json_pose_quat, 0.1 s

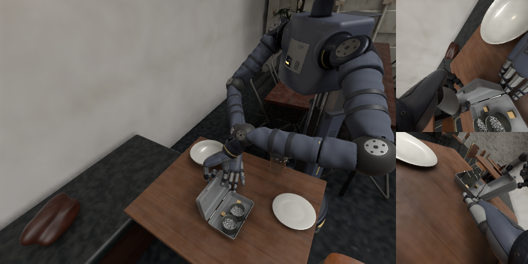R 428 187 727, 4 6 -100, 50 86 7, 28, tips 56 104 74, 27 140 101, 4 154 101, -17 145 98, -39 121 88. L 544 290 871, 15 37 -92, -84 54 8, 23, tips 15 -21 124, 15 -75 125, 6 -43 74, -10 -40 66, -21 -39 59. Camera 639 769 1467, -9 -80 -60, -98 17 -9
{"right": {"position": [0.428, 0.187, 0.727], "rotation": [0.012, 0.261, 0.965, 0.034], "gripper": 0.028, "thumb": [0.056, 0.104, 0.074], "index": [0.027, 0.140, 0.101], "middle": [0.004, 0.154, 0.101], "ring": [-0.017, 0.145, 0.098], "little": [-0.039, 0.121, 0.088]}, "left": {"position": [0.544, 0.290, 0.871], "rotation": [0.155, -0.459, 0.865, 0.132], "gripper": 0.023, "thumb": [0.015, -0.021, 0.124], "index": [0.015, -0.075, 0.125], "middle": [0.006, -0.043, 0.074], "ring": [-0.010, -0.040, 0.066], "little": [-0.021, -0.039, 0.059]}}

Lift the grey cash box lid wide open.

{"right": {"position": [0.427, 0.188, 0.727], "rotation": [0.013, 0.259, 0.965, 0.033], "gripper": 0.029, "index": [0.026, 0.142, 0.098], "middle": [0.006, 0.155, 0.100], "ring": [-0.017, 0.144, 0.098], "little": [-0.039, 0.122, 0.085]}, "left": {"position": [0.551, 0.285, 0.866], "rotation": [0.158, -0.460, 0.864, 0.128], "index": [0.015, -0.073, 0.125]}}
